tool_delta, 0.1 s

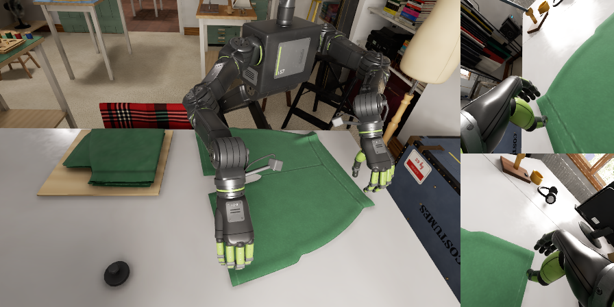R 38 542 298, 0 100 -1, 16 -1 -99, 46, tips 15 16 124, 21 77 125, 4 77 125, -12 77 122, -28 79 109. L 410 551 523, 1 100 -1, -25 1 97, 45, tips 15 -16 125, 21 -77 125, 4 -77 125, -13 -77 121, -28 -80 109. Base. Camera 618, 2 66 75, 100 -3 0

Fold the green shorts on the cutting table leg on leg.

R500501504t500500500i500500500m500499500r500500500l500500500 L500499504500500500499t500501500i500500500m500500500r500501501l500500500 B500500500
